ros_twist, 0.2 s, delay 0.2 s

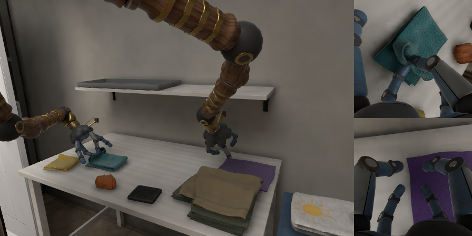R 872 -314 94, 66 -10 -74, -62 -62 -47, 60, tips 0 -40 179, 40 0 179, 0 40 179, -40 0 179. L 634 312 58, 10 -68 -73, 12 -72 69, 4, tips 0 3 178, 115 0 177, 1 -20 176, -115 0 177. Base. Camera -216 -629 545, 85 45 -25, 46 -89 -3

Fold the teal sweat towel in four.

right_twist: {linear: {x: 0.000, y: 0.000, z: 0.000}, angular: {x: 0.00, y: 0.00, z: 0.00}}
right_gripper: {position: 0.060}
right_thumb: {thumb_x: 0.000, thumb_y: 0.000, thumb_z: 0.000}
right_index: {index_x: 0.000, index_y: 0.000, index_z: 0.000}
right_middle: {middle_x: 0.000, middle_y: 0.000, middle_z: 0.000}
right_ring: {ring_x: 0.000, ring_y: 0.000, ring_z: 0.000}
left_twist: {linear: {x: -0.002, y: 0.006, z: -0.008}, angular: {x: 0.00, y: 0.00, z: 0.00}}
left_gripper: {position: 0.000}
left_thumb: {thumb_x: 0.000, thumb_y: 0.000, thumb_z: 0.000}
left_index: {index_x: 0.000, index_y: 0.000, index_z: 0.000}
left_middle: {middle_x: 0.000, middle_y: 0.000, middle_z: 0.000}
left_ring: {ring_x: 0.000, ring_y: 0.000, ring_z: 0.000}
cmd_vel: {linear: {x: 0.000, y: 0.000}, angular: {z: 0.00}}
